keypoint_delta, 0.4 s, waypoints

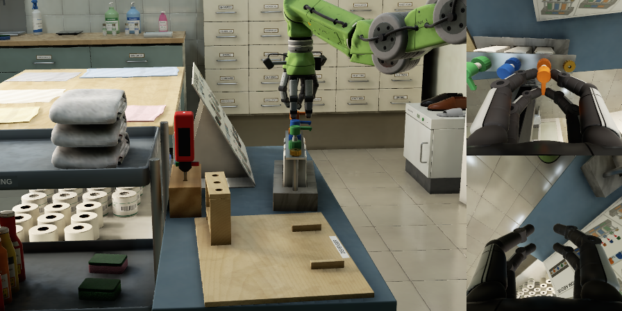R 180 350 1899, 0 100 0, -70 0 -72, 30, tips 19 -23 146, 18 23 147, -18 23 147, -18 -23 147. L 162 331 1662, 2 100 0, 7 0 100, 16, tips 18 15 146, 18 -17 146, -18 -10 146, -18 7 146. Base. Camera 519, 0 26 97, 100 1 0

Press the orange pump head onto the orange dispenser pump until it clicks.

R500500500504500503498500496t500500500i500500500m500500500r500500500 L500512500500501484502501514t500478489i500534482m500531481r500468480 B500500500
